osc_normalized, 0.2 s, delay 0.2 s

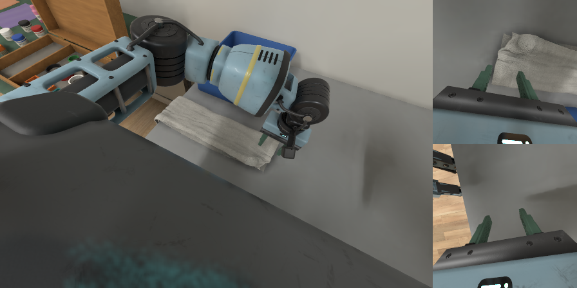R 369 -351 162, 1 42 -91, 100 1 1, 60. L 472 3 46, 1 10 -99, 2 99 10, 53. Base. Head 29 60. Camera 168 32 505, 44 24 -87, 48 -88 0

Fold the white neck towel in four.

[0.000, 0.000, 0.000, 0.000, 0.000, 0.000, -0.10, -0.002, 0.000, -0.062, 0.000, 0.000, 0.000, 0.03, 0.000, 0.000, 0.000, 0.000, 0.000]
